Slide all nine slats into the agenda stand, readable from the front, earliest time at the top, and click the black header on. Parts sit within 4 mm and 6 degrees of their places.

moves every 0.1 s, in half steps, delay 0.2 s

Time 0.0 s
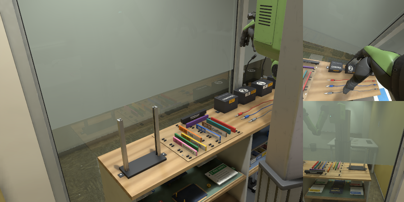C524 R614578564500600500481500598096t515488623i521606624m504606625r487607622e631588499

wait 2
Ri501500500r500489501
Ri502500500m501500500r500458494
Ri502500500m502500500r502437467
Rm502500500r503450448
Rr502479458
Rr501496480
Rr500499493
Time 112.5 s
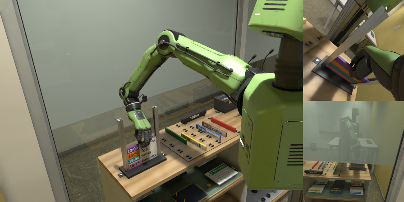C524 R480650475485598486556497418014t514533624i524562625m507562625r490539563e516551483

R500470500495500496500
R499476502495500496500
R499486502
hold
hold
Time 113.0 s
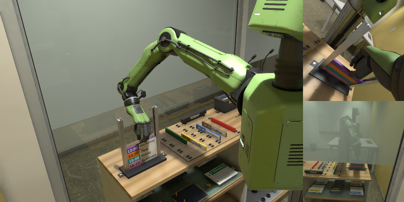C524 R480643476488598482556492418015t515532625i524562625m507562625r490540566e517549483

hold
R501498498
R501490498e502490501
R500478500e500478500
R500466500e500466500
R502454501e502458501
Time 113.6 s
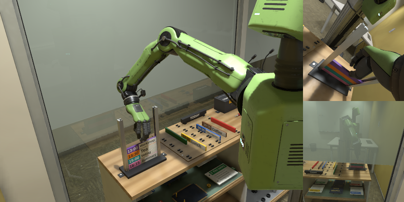C524 R480641475488598482556492418015t515532625i524562625m507562625r490540566e517547483

R502444499e504452501
R502446501e502452501
R502450499e500454500
R502456501e500456500
R500454500e500454500
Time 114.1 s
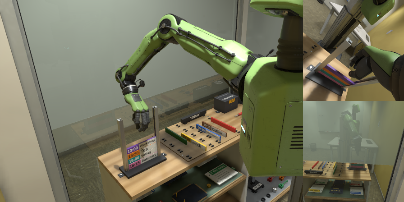C524 R480629475488597481556491418015t515532625i524562625m507562625r490540566e517535483

R500454500e500454500
R501450498e500454500
R502454499e500454500
R502454499e500454500
R502452501e502454501
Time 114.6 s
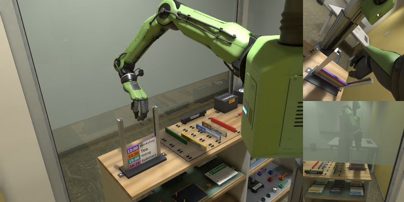C524 R480616475488597481556491418015t515532625i524562625m507562625r490540566e517522483

R500450500e502454501
R502452501e500454500
R502456499e500456500
R502466499e498458499
R500478500e496470499
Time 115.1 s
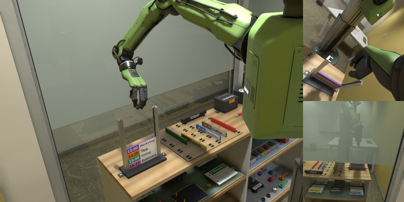C524 R480604475488597481556491418015t515532625i524562625m507562625r490540566e517510483

R500490500
hold
hold
hold
hold
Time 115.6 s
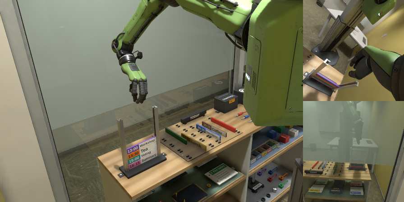C524 R480600475488598482556491418015t515532625i524562625m507562625r490540566e517507483

B496500504
B484500516
B469499530
R507496496 B462499538
R508494494 B467499533
